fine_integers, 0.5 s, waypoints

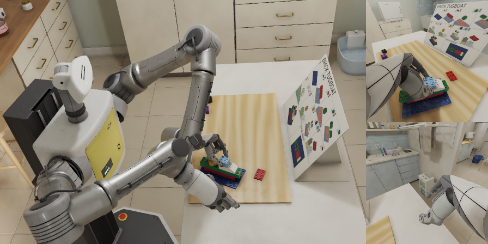R 600 -153 251, 37 43 -82, 76 -65 0, 33, tips 13 17 134, 16 85 135, 7 47 80, -11 43 71. L 513 118 94, 51 -9 -85, -15 -99 1, 14, tips 15 -30 134, 18 -71 135, 7 -49 68, -11 -47 60. Camera 790 -843 1216, -29 68 -68, 95 29 -11
60022,-15271,25119,-25266,-11605,-7905,3316,1304,1657,13355,1613,8507,13529,700,4678,7975,-1086,4346,7112,51314,11758,9401,29652,-2181,8308,1362,1521,-2989,13360,1808,-7068,13527,713,-4875,6757,-1090,-4690,6027

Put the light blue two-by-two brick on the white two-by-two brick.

60055,-15347,25095,-25352,-11530,-7956,3390,1337,1658,13359,1628,8420,13528,701,4705,7942,-1084,4346,7121,51332,12006,9233,29640,-2186,8309,92,2016,-6362,12069,2291,-3716,11988,716,-4877,6748,-1108,-4620,6029
